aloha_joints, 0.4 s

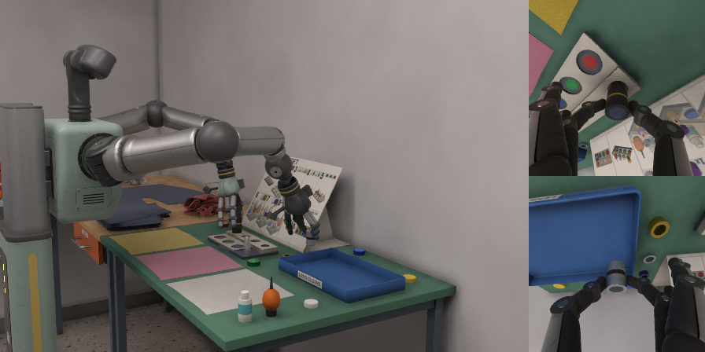R joints 120 65 -119 108 -63 -8 42, 609 -376 108, 47 0 -88, 1 100 0, 24, tips 0 -23 144, 23 80 145, 0 19 146, -23 80 145. L joints 105 18 -104 94 -68 8 28, 569 8 73, 14 -17 -97, 77 64 0, 28, tips 0 24 145, 23 -82 144, 0 -21 146, -23 -78 145. Torso joints 623. Base. Camera -375 -1784 566, 50 85 -17, 86 -51 0
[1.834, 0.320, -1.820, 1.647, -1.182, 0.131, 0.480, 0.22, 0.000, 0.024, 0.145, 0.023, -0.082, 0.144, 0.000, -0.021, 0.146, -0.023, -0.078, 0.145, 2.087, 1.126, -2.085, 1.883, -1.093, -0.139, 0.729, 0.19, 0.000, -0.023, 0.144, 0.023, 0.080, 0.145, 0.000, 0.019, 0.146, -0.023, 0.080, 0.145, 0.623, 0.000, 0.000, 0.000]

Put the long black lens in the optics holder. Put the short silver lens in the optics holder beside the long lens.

[1.822, 0.320, -1.825, 1.647, -1.175, 0.119, 0.478, 0.11, 0.000, 0.012, 0.141, 0.023, -0.082, 0.144, 0.000, -0.002, 0.140, -0.023, -0.078, 0.145, 2.087, 1.126, -2.085, 1.883, -1.093, -0.139, 0.729, 0.07, 0.000, -0.011, 0.141, 0.023, 0.079, 0.145, 0.000, 0.001, 0.139, -0.023, 0.079, 0.145, 0.623, 0.000, 0.000, 0.000]
